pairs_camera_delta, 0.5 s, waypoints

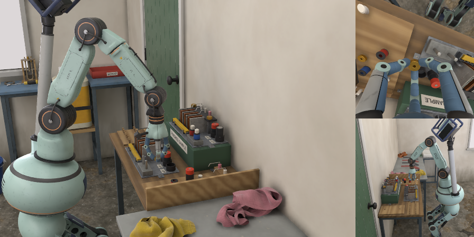R -81 155 1659, 1 95 32, -13 -32 94, 20, tips 0 -19 146, 16 9 147, -15 8 147. Base. Camera 782, -1 -94 -33

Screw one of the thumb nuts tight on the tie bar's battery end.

position x=+10 y=-70 z=+115 rotation rx=-0.3 ry=-24.6 rz=-8.4 grip=-15 thumb thumb_x=+0 thumb_y=+6 thumb_z=-2 index index_x=-9 index_y=-5 index_z=-4 middle middle_x=+10 middle_y=-5 middle_z=-5
